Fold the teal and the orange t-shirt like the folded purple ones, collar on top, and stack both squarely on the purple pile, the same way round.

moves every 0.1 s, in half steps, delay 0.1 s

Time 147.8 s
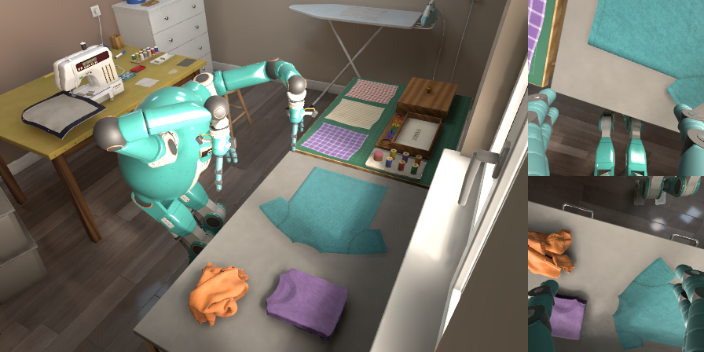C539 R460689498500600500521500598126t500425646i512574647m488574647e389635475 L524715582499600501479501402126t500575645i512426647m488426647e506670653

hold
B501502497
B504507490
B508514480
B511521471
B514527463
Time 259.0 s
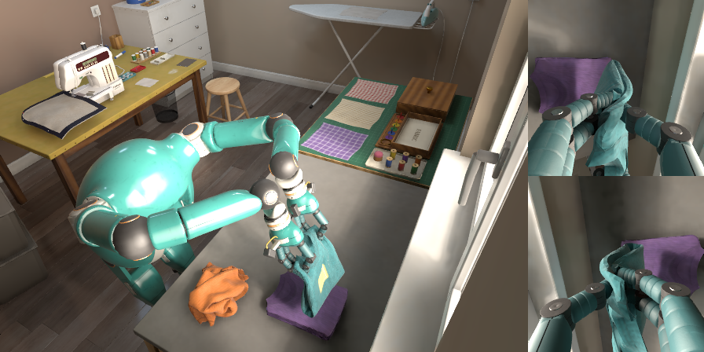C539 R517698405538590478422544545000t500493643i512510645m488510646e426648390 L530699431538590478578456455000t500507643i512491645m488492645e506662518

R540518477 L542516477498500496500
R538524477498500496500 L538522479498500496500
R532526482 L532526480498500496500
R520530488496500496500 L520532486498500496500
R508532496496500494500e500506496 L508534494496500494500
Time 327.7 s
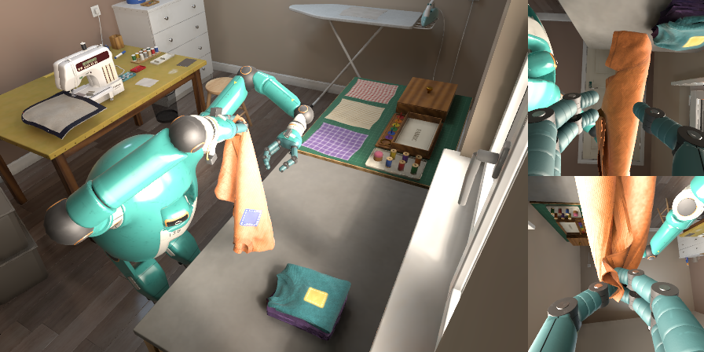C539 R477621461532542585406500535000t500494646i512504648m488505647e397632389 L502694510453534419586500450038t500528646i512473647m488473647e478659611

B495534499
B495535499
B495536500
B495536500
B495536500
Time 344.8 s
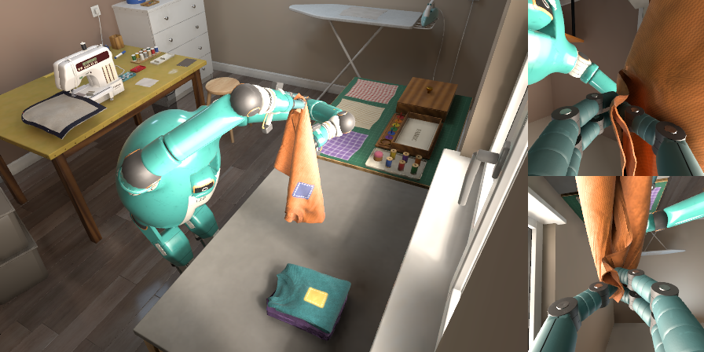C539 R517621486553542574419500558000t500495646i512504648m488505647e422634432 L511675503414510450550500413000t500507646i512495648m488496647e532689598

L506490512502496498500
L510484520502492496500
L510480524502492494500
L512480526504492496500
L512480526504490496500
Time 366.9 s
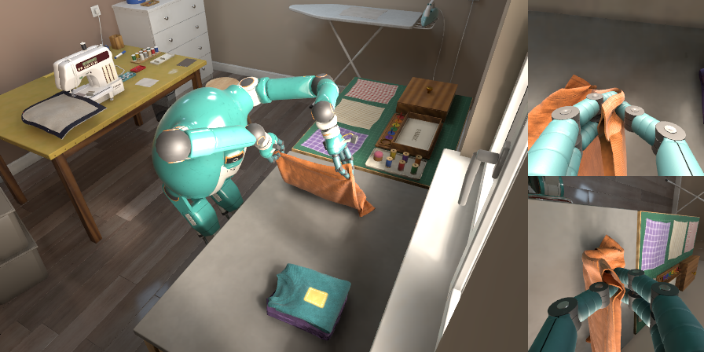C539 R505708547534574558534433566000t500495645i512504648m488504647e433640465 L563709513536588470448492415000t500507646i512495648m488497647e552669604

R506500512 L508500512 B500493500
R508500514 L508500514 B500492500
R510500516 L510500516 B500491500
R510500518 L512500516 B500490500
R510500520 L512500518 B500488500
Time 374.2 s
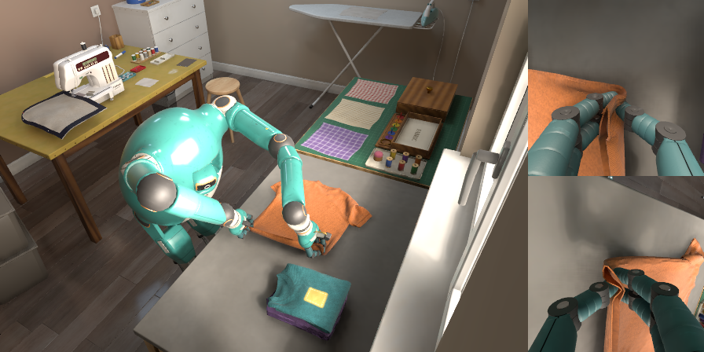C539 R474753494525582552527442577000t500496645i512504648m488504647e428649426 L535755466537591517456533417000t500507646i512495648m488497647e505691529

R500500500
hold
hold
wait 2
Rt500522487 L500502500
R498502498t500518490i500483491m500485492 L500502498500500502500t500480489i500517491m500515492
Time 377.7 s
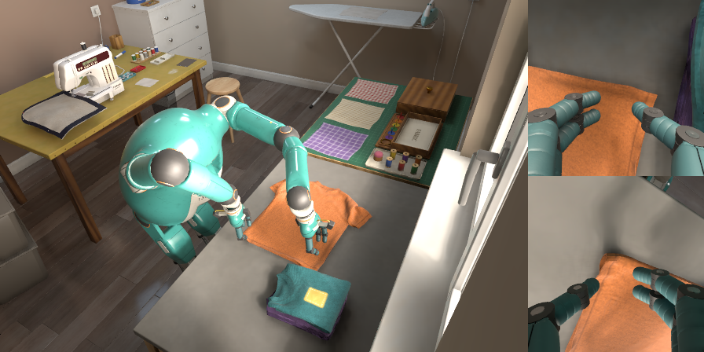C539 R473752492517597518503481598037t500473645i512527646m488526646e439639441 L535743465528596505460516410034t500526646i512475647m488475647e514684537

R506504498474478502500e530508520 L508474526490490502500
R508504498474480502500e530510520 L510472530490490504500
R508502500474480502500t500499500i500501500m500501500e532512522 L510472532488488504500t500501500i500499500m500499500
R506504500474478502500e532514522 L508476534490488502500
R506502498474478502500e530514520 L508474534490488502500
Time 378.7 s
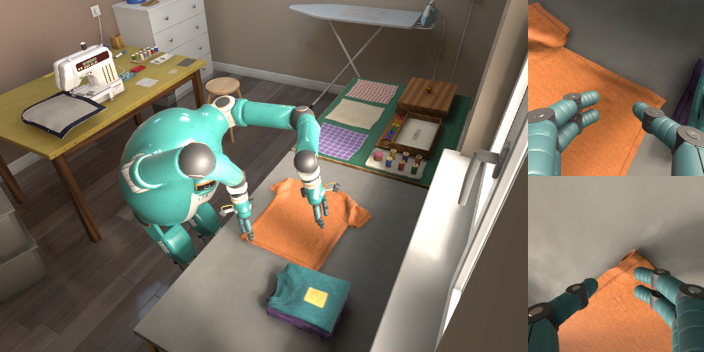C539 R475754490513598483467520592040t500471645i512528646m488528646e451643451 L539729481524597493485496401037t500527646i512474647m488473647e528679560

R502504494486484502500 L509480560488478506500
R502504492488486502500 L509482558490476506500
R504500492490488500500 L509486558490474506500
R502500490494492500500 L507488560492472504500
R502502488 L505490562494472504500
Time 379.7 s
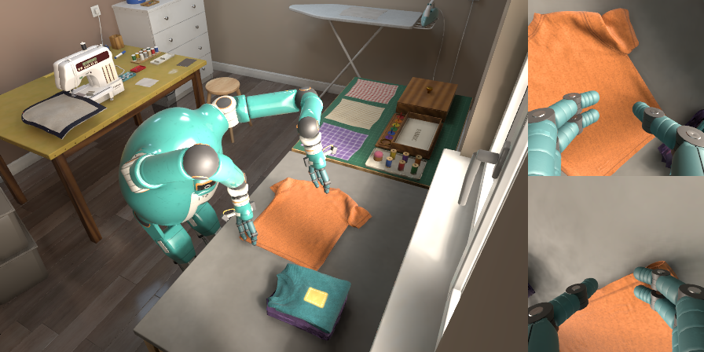C539 R477755484515595473453531583040t500471645i512528646m488528646e453645451 L543722513522597487534479408037t500527646i512473647m488473647e534677595

R524502480 L498500536498482502500
R532500478 L496500534498486502500
R540500475 L496500532498486502500
R550500473 L494500530496486502500
R556500473 L494500528496486502500
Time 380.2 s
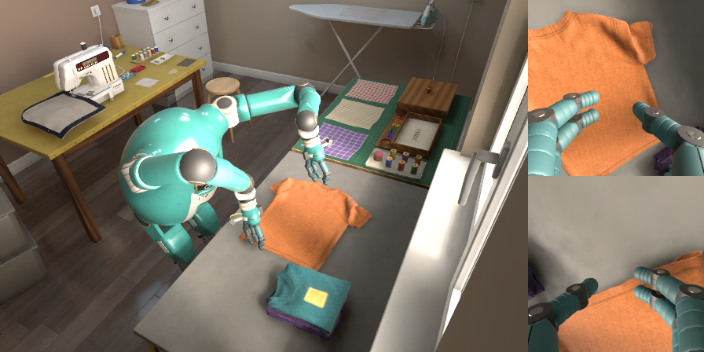C539 R486755477515595473453531583040t500471645i512528646m488528646e451647447 L542721524523597487550477417037t500527646i512473647m488473647e533677606

R564500471e506510500 L492500524498486502500
R568502469e510514502 L490500520498486502500e496490518
R560502473e510514502 L492500514498490502500
R546500481e508514500 L494500508498492502500
R528498490
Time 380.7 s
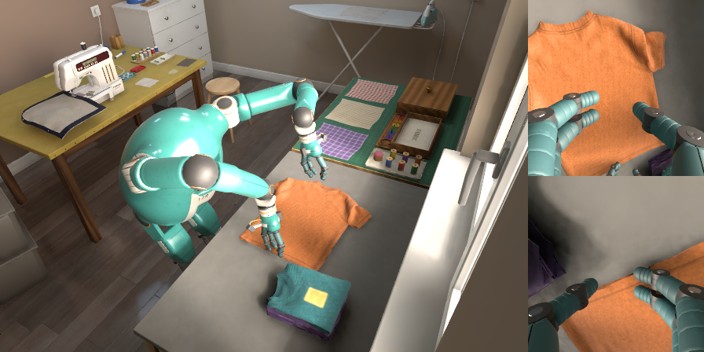C539 R502755470515595473453530583040t500471645i512528646m488528646e453650447 L540721529523597487560476424037t500527646i512473647m488473647e532675611

R510500496
L500498500
hold
L500500500500498500500
R500496500500498500500 L496502500498494502500
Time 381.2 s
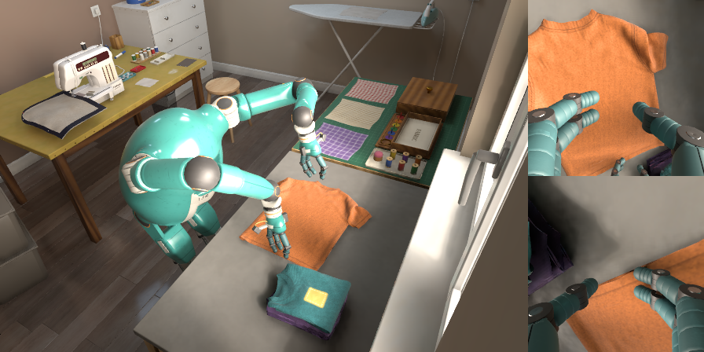C539 R504755469515595473453531583040t500471645i512528646m488528646e454651447 L539721530522597487561476424037t500527646i512473647m488473647e532675611

R498490500502496500500 L492502500498486504500
R498484500504494502500 L488504502498476506500
R496480500504490504500 L482506502496470508500
R494478500504490504500 L480510504496466508500
R492478500506490504500 L480510504496464508500
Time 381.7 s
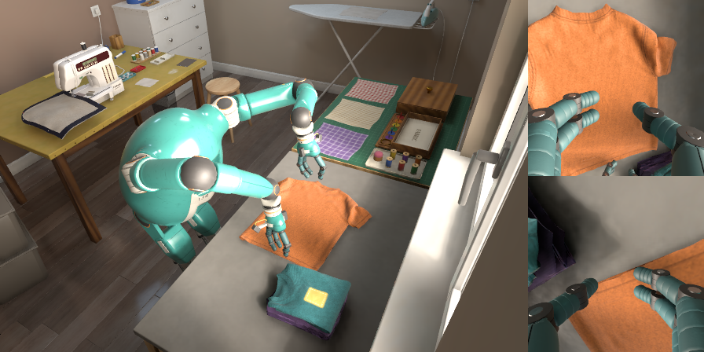C539 R504752469515596477448528580040t500471645i512528646m488528646e450649444 L536723530520597489575477438037t500527646i512473647m488473647e532676610

R492480500506490504500 L478510504496464508500
R490482498504490504500 L478510504496466508500
R490486500504490502500 L478512504496466510500
R490490500506490502500 L478514504496464510500
R488492500506488504500 L478516504498464506500
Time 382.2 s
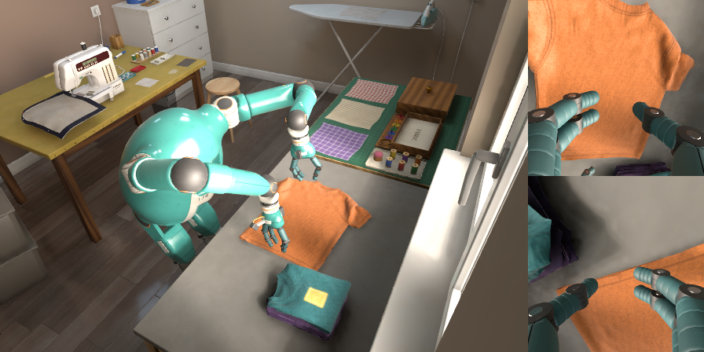C539 R501747469514597482440523577040t500471645i512528646m488528646e446647441 L531725531516598491592481464037t500527646i512473647m488473647e532677610

R486494498504486504500 L478516504500464504500
R484494498502486504500 L476518506500464504500e502500492
R484494500502486504500 L474518506500464504500e502502490
R482494502504486504500 L476520506502464504500e502502486
R480494500504486504500 L476522504502464506500t500501500i500499500m500499500
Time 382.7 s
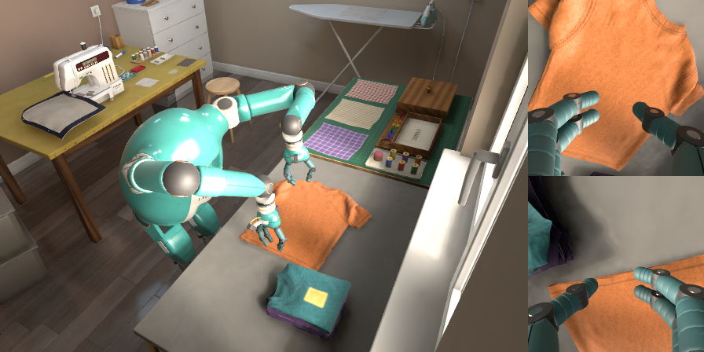C539 R497745469512598487430518569040t500471645i512528646m488528646e442647437 L524730532515599495599485497037t500527646i512473647m488473647e533678608

R478498498504486504500 L474524504500464506500
R476498500504486504500 L474526506500464504500
R476496500504486504500 L474524506502464504500
R474496500502486504500 L474526506502462504500
R472498498502486504500 L474530506502462504500
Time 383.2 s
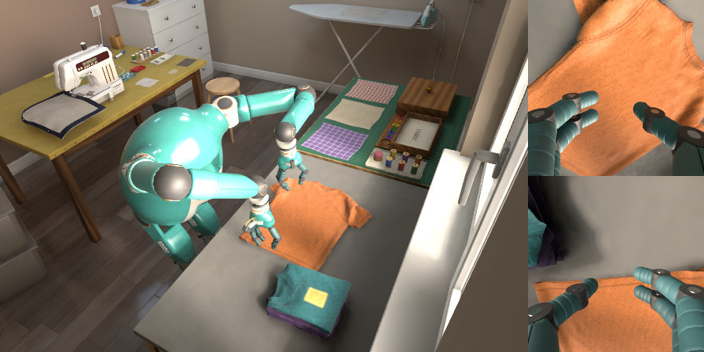C539 R491744469510599492420513559040t500471645i512528646m488528646e436647433 L516737534511599502594489533038t500528646i512473647m488473647e534681604

R470498498504486504500 L474530506502464504500
R474500498504488504500 L476526504500470504500
R480500500502492504500 L482518504500478502500
R490500500500496502500 L490510504500488502500
hold
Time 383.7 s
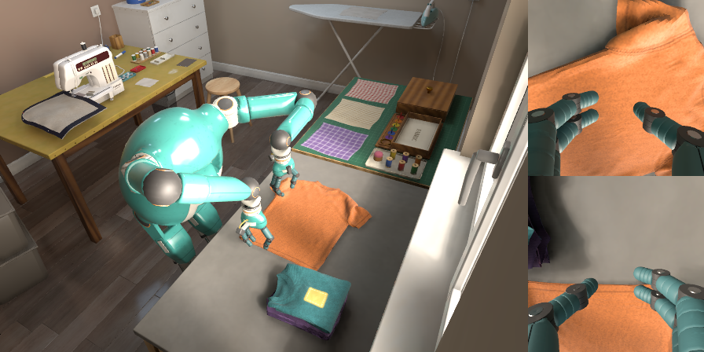C539 R484744469508600496414509551040t500471645i512528646m488528646e432647430 L511743535508600505582491557038t500528646i512473647m488473647e534685602

hold
hold
B495504500
B486511500
B475519500
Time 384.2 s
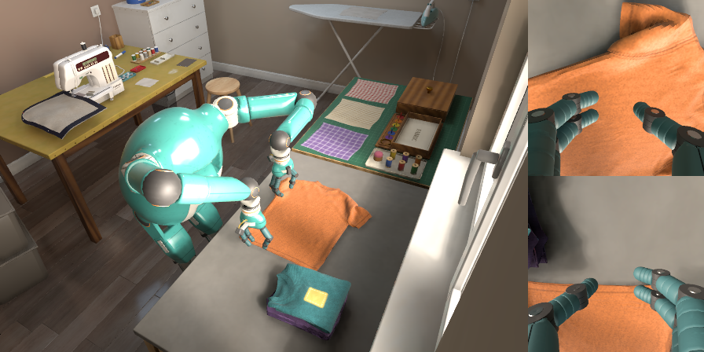C539 R484744469508600496414509550040t500471645i512528646m488528646e431647430 L510744536507600505581491558038t500528646i512473647m488473647e534685603

B467526500
B463529500
B464528499
L502502498 B470523499
B479516500
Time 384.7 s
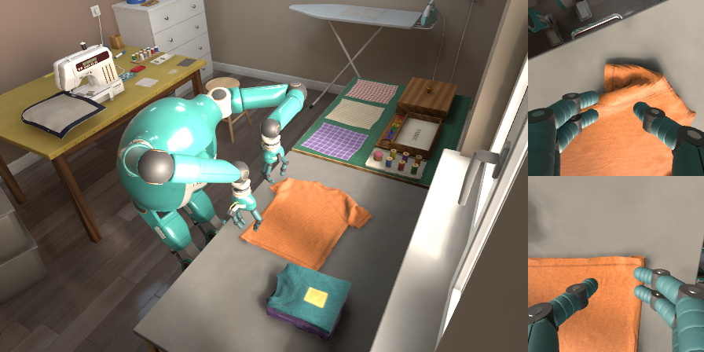C539 R474744493508600495414509551040t500471645i512528646m488528646e422647454 L500743560507600505581492558038t500528646i512473647m488473647e525685626

B491507500
hold
hold
R500502498
hold
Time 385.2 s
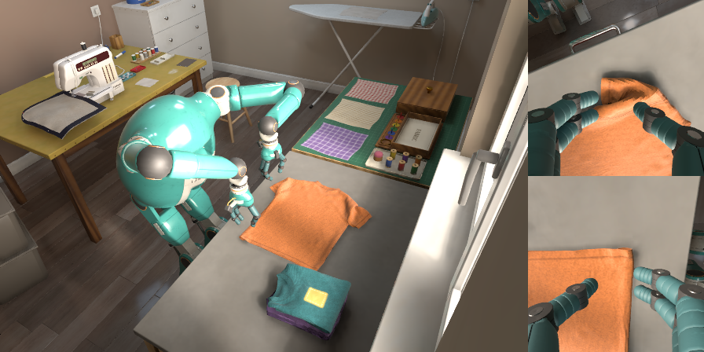C539 R473744495508600496414509551040t500471645i512528646m488528646e421647456 L500744562507600505581491558038t500528646i512473647m488473647e524685628

hold
hold
hold
R500506500 L500508500500496500500
R498512502 L498518500500494500500
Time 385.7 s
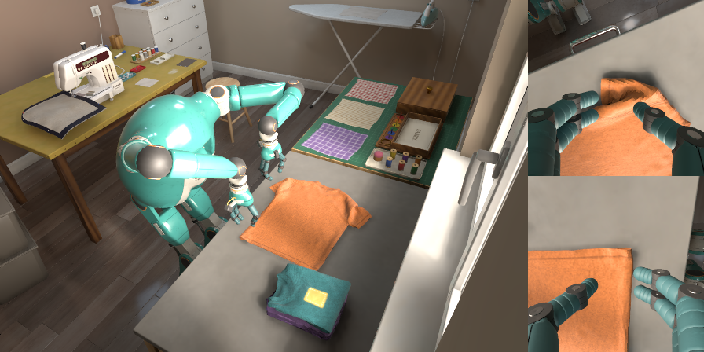C539 R473744495508600495414509551040t500471645i512528646m488528646e421647456 L500744562507600505581491559038t500528646i512473647m488473647e524685628

R498522502 L498528500500490500500
R498530500 L498536500500486500500
R498534500 L498540500500484500500
R498534502 L498538500500486500500
R498534502 L498538500500490500500
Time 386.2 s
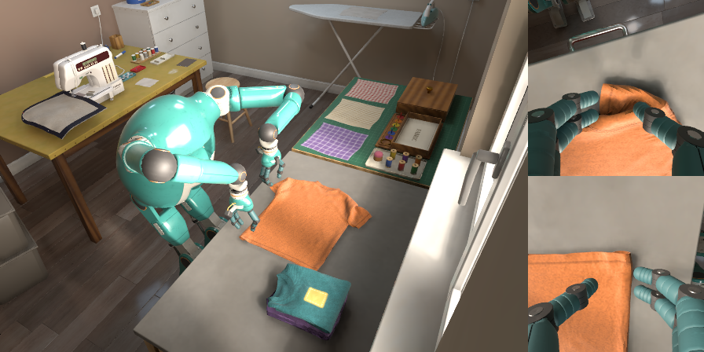C539 R473752496508600495414509551040t500471645i512528646m488528646e424651456 L499753562506600506573491568038t500528646i512473647m488473647e524691628

R500536500 L500538498500494500500
R500530500 L500532498500496500500
R498522500 L500522500
R500510500 L500512502
R500504500
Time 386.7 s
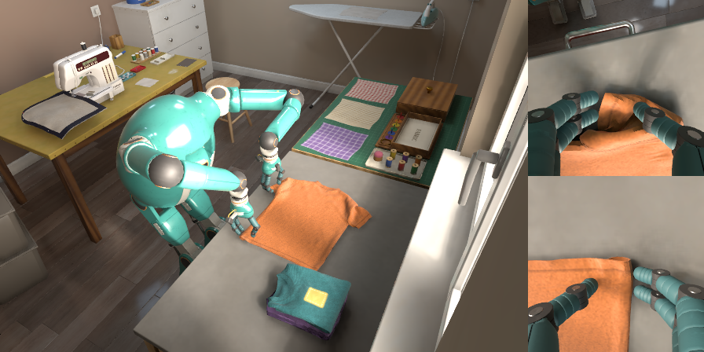C539 R472759496508600495414509551040t500471645i512528646m488528646e427655456 L499760562506600506571491570038t500528646i512473647m488473647e524695627

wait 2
R500502500 L500502500
R500504500 L500504500
Re504498504
hold
L502504500
hold
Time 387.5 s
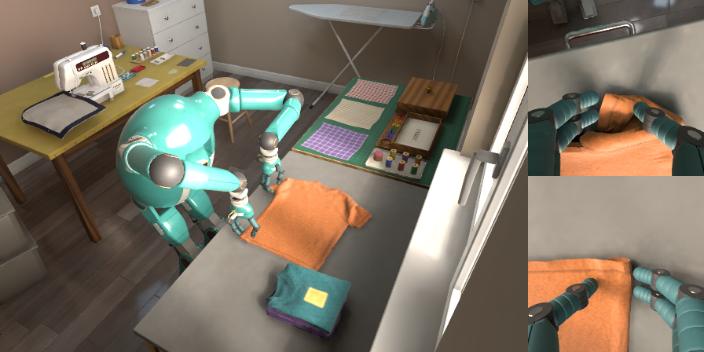C539 R472759496508600495414509551039t500471645i512527646m488528646e428655456 L499761562506600506571491570038t500528646i512473646m488473646e523695627

Rt500502500i500498500m500498500 Lt500499499
Rt500505499i500497500m500497500 Lt500494498i500503499m500504499
R502504498t500510498i500493499m500493499 L502504502t500488496i500508498m500508498
R504504498t500516495i500488497m500488497 L502504502502500498500t500482495i500513497m500513497
R504504498t500516495i500487497m500486497 L502502502t500481493i500516496m500516496
R504502498500500498500t500516494i500486496m500486496 L502500500t500484494i500514496m500514496
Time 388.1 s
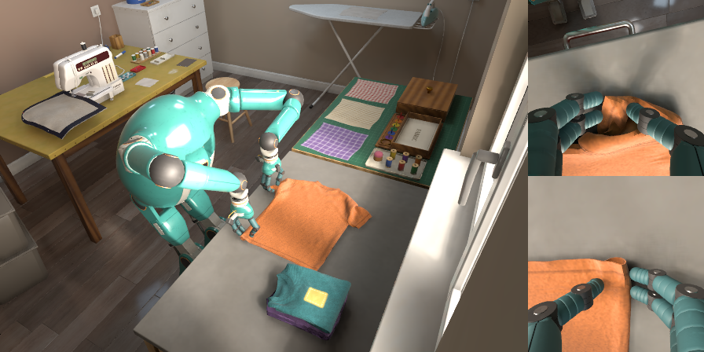C539 R473760495508600495414509551018t500484642i512519645m488519644e428655457 L499761562506600507571491570015t500514642i512482644m488482644e523696627

Rt500513496i500488497m500488497 L502500502t500489496i500511497m500511497
R502500498498500498500i500491498m500491498 L502500502500500498500t500495500i500507499m500506499
R502500498t500505499
R502500498t500503500i500496500m500496500 L500500502502500500500t500496500i500505499m500506499
R502500498t500505499i500494499m500495499 L502502502502500500500t500494498i500507498m500508498
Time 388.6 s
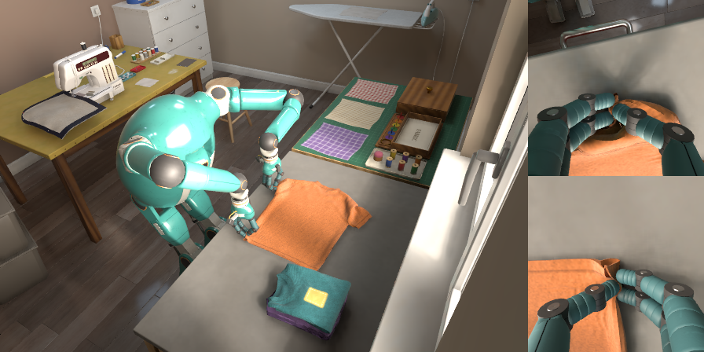C539 R474760495509599495414510550000t500495640i512508643m488508643e428655457 L500761563507599507571490570000t500505640i512491643m488490643e524696627

R502500498m500494499
R502502498500500498500t500509496i500491497m500492497 Lt500491496i500509497m500510496
R504502498t500511495i500490496m500490496 L502500502502500498500t500489495i500510496m500511496
Ri500489496m500490496 Li500511496
R504502500498500500500t500512495m500489496 L502502502t500488494m500512495
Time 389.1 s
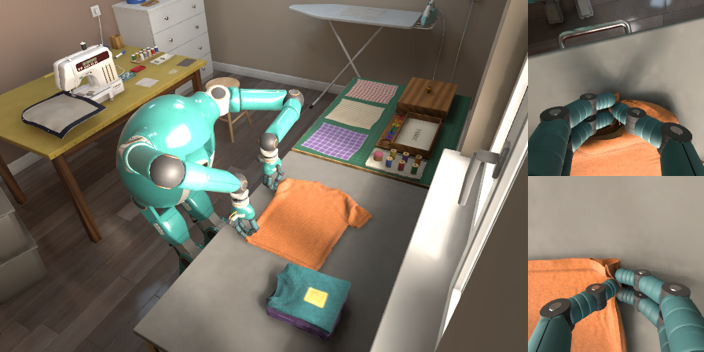C539 R474760494510599495414511551000t500495641i512507644m488507644e428655456 L500761563508599508571488570000t500505641i512491644m488491644e524696627

R502502500t500512494i500488495 Li500512495
Rm500488495 Lm500513495
R500502498500500498500t500513494i500487495
hold
Rt500513493 Lt500487494
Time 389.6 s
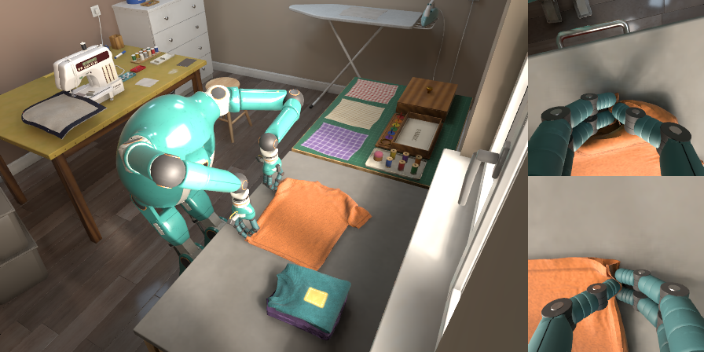C539 R475760494511599494414512550000t500496642i512507645m488507645e428655457 L500761563508599508571488570000t500505641i512492644m488491645e524696627

Rt500513493m500487494
Rt500514493i500486494 Li500512495m500513494
hold
Lt500487493i500513495m500514494
Rt500514492m500486494 L500502502
R500500500 L498498504500506500500
R500496500 L498494508498514500500t500486493
R500494500 L496490512498524500500
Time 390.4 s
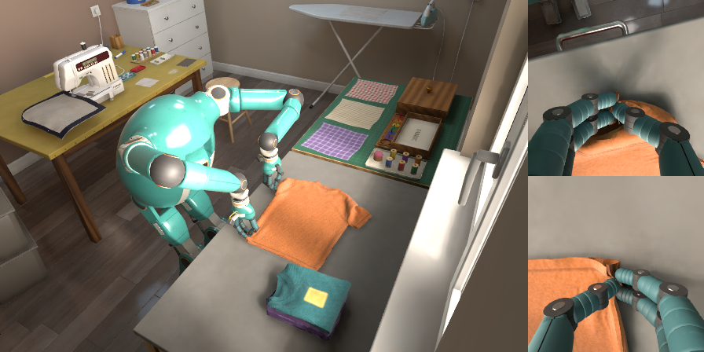C539 R475760494511599494415512550000t500496642i512507645m488507645e428655457 L500761564509599507574489566000t500504642i512492645m488491645e523695629

R500492500 L494488514498530500500i500513494
R500492500 L492488514498532502500m500515493
R500494500 L494490516498534502500t500486492e498480524
R498496500 L494494518500534502500
R498496500 L492496518500534502500
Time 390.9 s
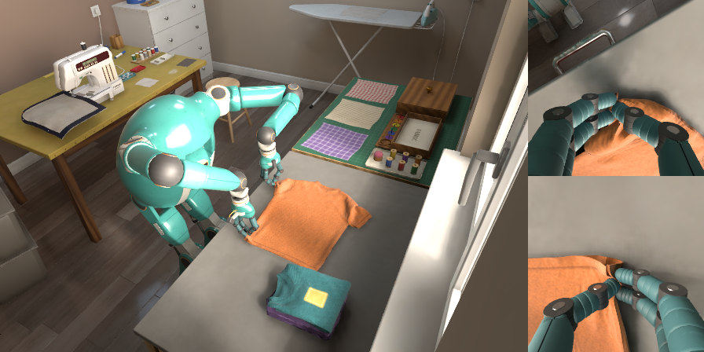C539 R474758494511599494415512550000t500496642i512507645m488507645e427654456 L498758568509600503591490541000t500504642i512492645m488491646e523691634

R500494500 L492496516500532502500
R500496502 L494494516500532500500
R500496502 L494492514500532500500
R500494500 L494492512500534500500
R500494498 L494488512500534500500i500513494
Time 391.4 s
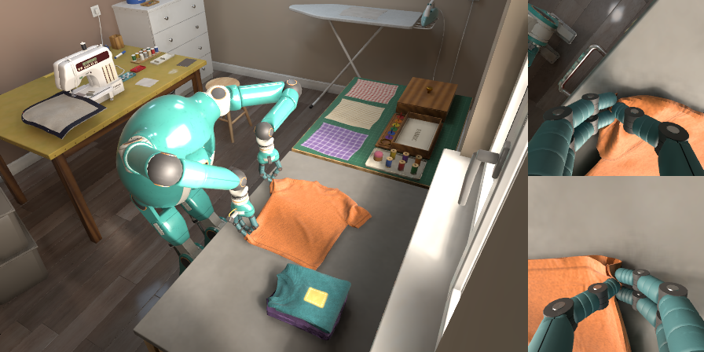C539 R474756495511599494415512550000t500496642i512507645m488507645e426653456 L496756572509600500599491512000t500504642i512493645m488492646e522689640

R500494500 L494486510500532500500
R500494500 L496488508502526500500
R500496500 L498492506502518500500
L500496502500510500500
L500498500
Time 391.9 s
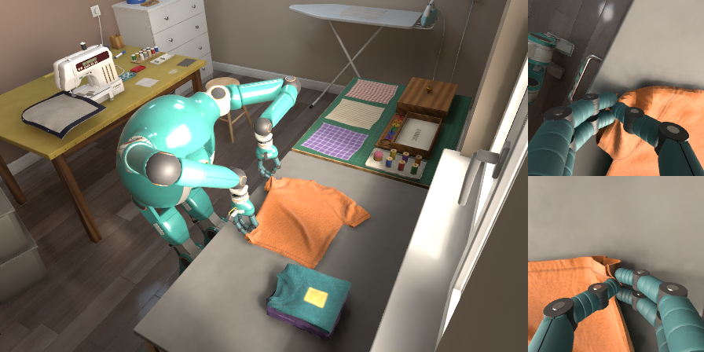C539 R474755495511599494415512550000t500496642i512507645m488507645e426653456 L495754574509600498599491491000t500504642i512493645m488492645e521687642

hold
hold
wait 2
R494498504 L502490500500502500500
R486496506e496490502 L504478498500508500500
R480492510e494484504 L510466496500512500500
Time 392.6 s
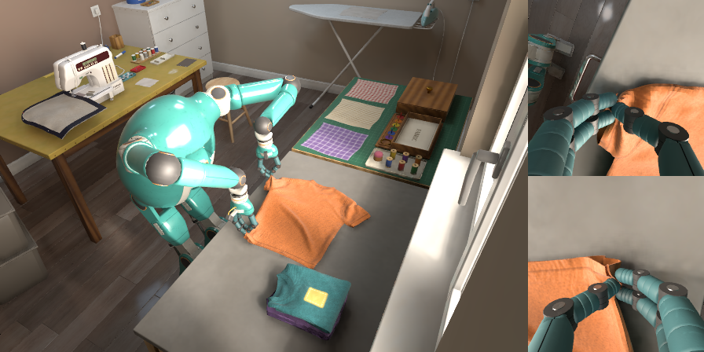C539 R473755495511599494414512550000t500496642i512507645m488507645e425652456 L496751573509600498599491488000t500504642i512493645m488492645e521685643

R480488510 L514460492500516500500
R486488506502500502500 L518460490500516502500e496470500
R496486502502500504500 L520460488500516502500
R502484498502500504500 L526462484502516502500
R506482496502500506500 L530464482502516504500
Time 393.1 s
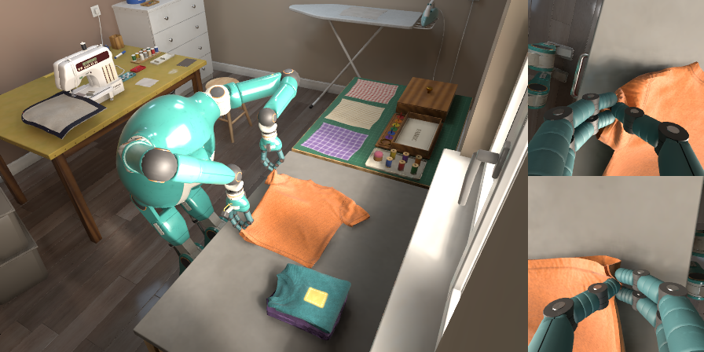C539 R470751497509599495414510550000t500496642i512507645m488507645e423649456 L501741571507600497596493474000t500504642i512493645m488492645e520679643

R508482496502500506500 L532468478502514504500
R510484496504500504500 L534474478502514504500
R510486494504500506500 L536480478502516504500
R510488492504500508500 L538486479502514504500
R514490492504500508500 L538490477504514506500
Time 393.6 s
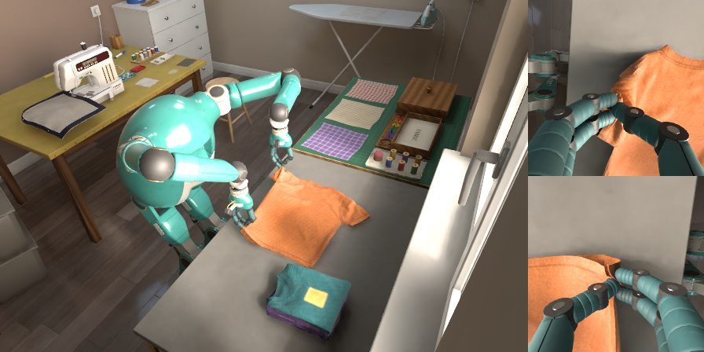C539 R472747496504600498414504551000t500496642i512507645m488507645e422649456 L509734565503600498592497462000t500504642i512493645m488492645e521677640

R516492490504500508500 L540492475504514506500
R518494488504500508500 L542496475504514506500
R518494488504500508500 L542496475504514506500
R518496490506500508500 L540498475504514506500
R518498490506500508500 L540500477504514506500
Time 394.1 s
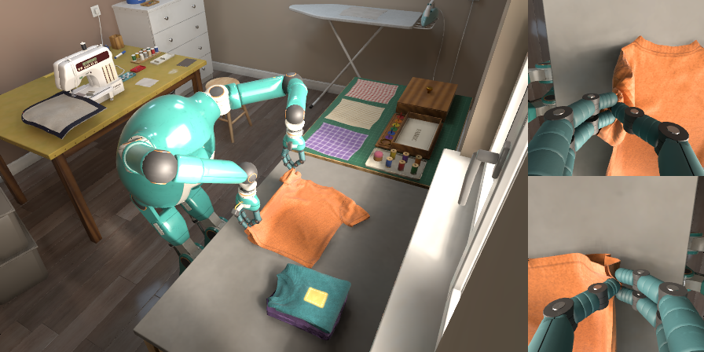C539 R477745493495600503414494551000t500496642i512507645m488507645e424652456 L521733558495600503586505449000t500504642i512493645m488492645e523679631

R518500488504500508500 L540506477504514508500
R516504490504500508500 L540510477506514508500
R516506490504500508500 L538518477506514508500
R516508490506500508500 L536524476506514506500
R514510490506500508500 L536528476506514506500
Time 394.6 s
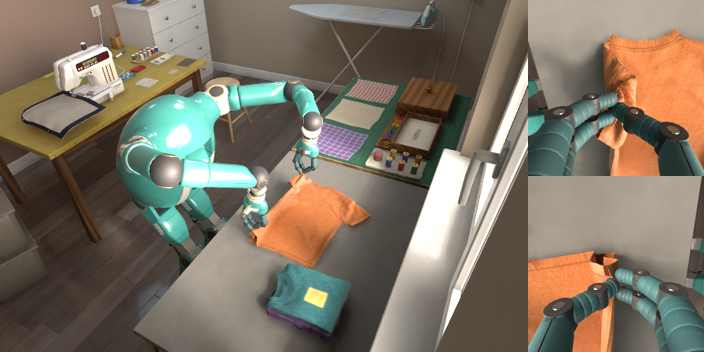C539 R481746490487599507415485550000t500496642i512507645m488506645e428656457 L532737552488599509577515438000t500504642i512494645m488492645e524683620

R514512492504500508500 L534528478506514508500
R512512492504500510500 L532530480506514508500
R512512492506500510500 L528534482506512506500
R512516494506500510500 L526536482508512506500
R510518494506500508500 L526536482508510508500
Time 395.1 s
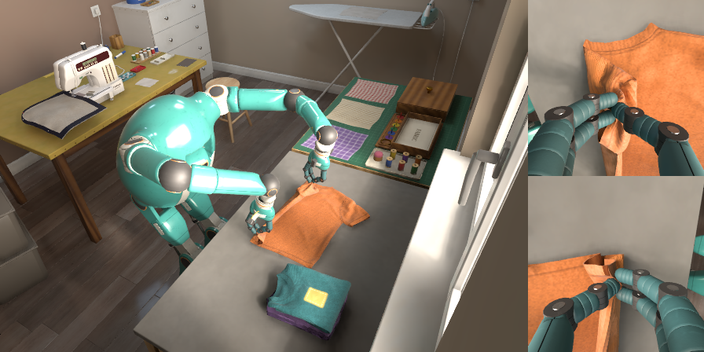C539 R484749488479597512416476549000t500496642i512507645m488506645e432660458 L539744547483597516569523431000t500504642i512494645m488492645e524686610

R508516496504500506500 L520532486506508506500
R504510496502500504500 L512524492504506504500i500512494
R502506500502500502500 L506512496
hold
hold
